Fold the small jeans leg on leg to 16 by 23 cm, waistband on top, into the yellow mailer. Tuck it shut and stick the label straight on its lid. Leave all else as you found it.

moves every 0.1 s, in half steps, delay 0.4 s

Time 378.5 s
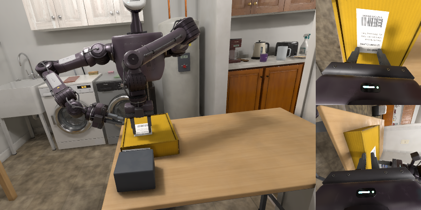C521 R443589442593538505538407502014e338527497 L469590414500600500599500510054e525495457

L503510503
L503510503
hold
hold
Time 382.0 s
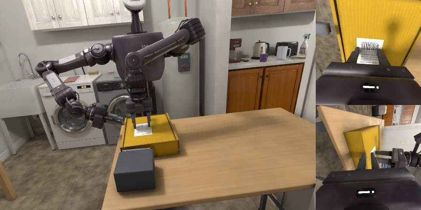C521 R443589442593538505538407502014e338527497 L468592430500600500599500510054e531495457

L503482505
L500480515
L499488529
L498496534e501492502
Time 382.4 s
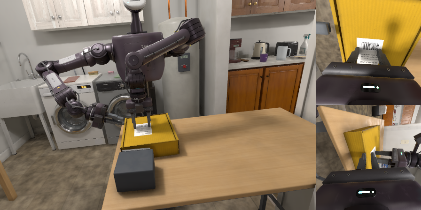C521 R443589442593538505538407502014e338528497 L468592430500600500599500510054e531495457

L499504531
L500510518
L500514506
L501516502
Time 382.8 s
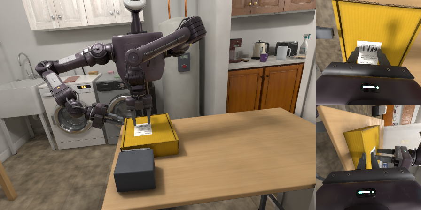C521 R443589442593538505538407502014e338528497 L467590434500600500599500510054e533494458

L501514502
hold
hold
hold
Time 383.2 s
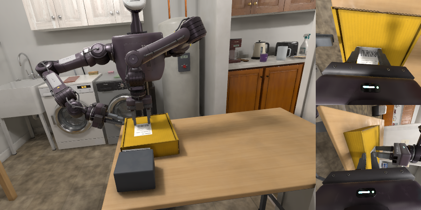C521 R443589442593538505538407502014e338528497 L467592437500600500599500510054e533494458

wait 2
R490490498 L501486502
R479482495500500500514 L503466503501500502509
R473476491499500504500 L510454502500500510500
R473472491500500508527 L518454502498500518517
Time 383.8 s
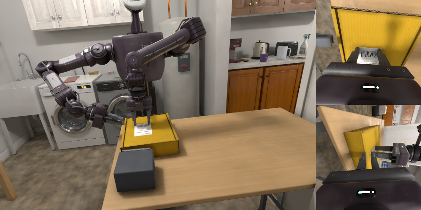C521 R443589442593538505538407502014e338528497 L467592437500600500599500510054e532495457

R474468487500500510500 L533456500497500520500
R476466482500500510534 L546460499499502520516
R474468479500500508500 L550464498499502522500
R474470481500500508516 L554468499499500522506
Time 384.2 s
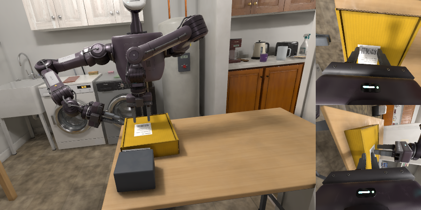C521 R439586441592538505538408502014e337525498 L468587437497600500599503510054e536492459

R475474484500500508500 L555470501499498522500
R477476486499500506511 L553470503496496524506
R478476488499500506500 L555472501496496524500
R478476488500500506511 L559472502499496522506e571518571
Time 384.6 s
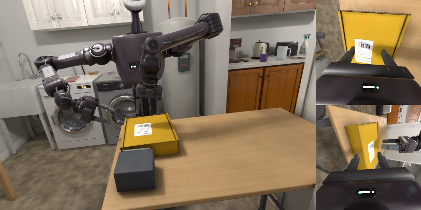C521 R433579437589545505545411502055e336521500 L476578436481598498598519509080e556491466

R479478486500500506500 L565474504499496522500e565518578
R480480489499500506511 L567476502496496524506e560524583
R480482491498500508500 L571478503496496524500
R480482491500498508511 L575480504498496524506
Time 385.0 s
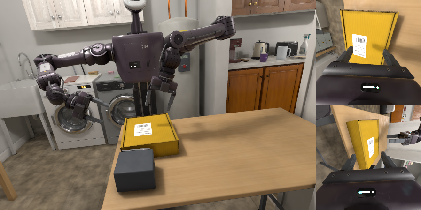C521 R427574433587550504550413503077e336519500 L488572436464593495593536511092e575495480

R482484489500498506500 L579480505498494524500
R484486490499500506500 L575484504497494520500
R488492497 L547490503497498512500
R496496501
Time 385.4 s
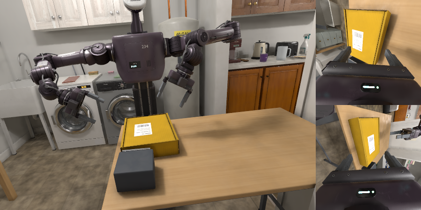C521 R422569430584554504554416503099e336518500 L503566437448585492584552512104e588500499

hold
L498500501
hold
hold
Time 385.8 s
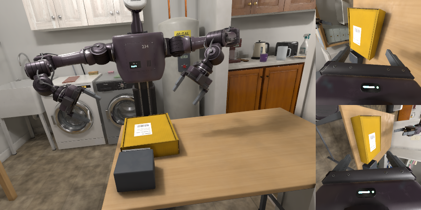C521 R419567428582557504557418503110e336518498 L518563437437576488575565513110e594506515

R501498504
R501498504
R499498504
hold
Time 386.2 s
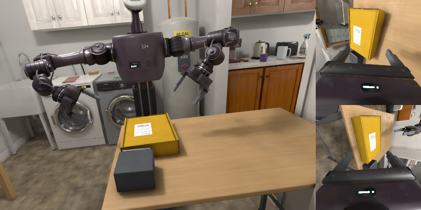C521 R419567427582557504557418503110e336518498 L517563437437577489575564513110e594506514

hold
hold
hold
hold
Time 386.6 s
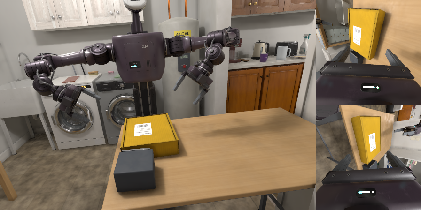C521 R419567428582557504557418503110e336518498 L518563437437577489575564513110e594506514

hold
hold
hold
hold
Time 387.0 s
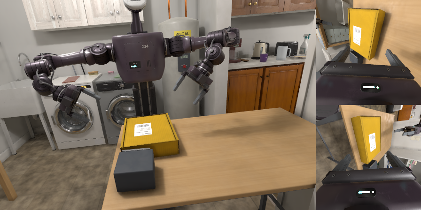C521 R419567428582557504557418503110e336518498 L518563437437577489575564513110e594506514

hold
hold
hold
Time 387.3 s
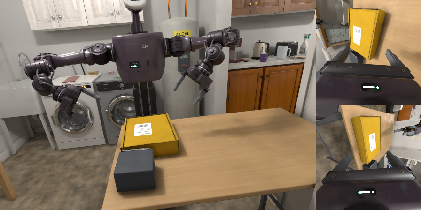C521 R419567428582557504557418503110e336518498 L517563437437577489575564513110e594506514

hold
hold
hold
hold
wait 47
done
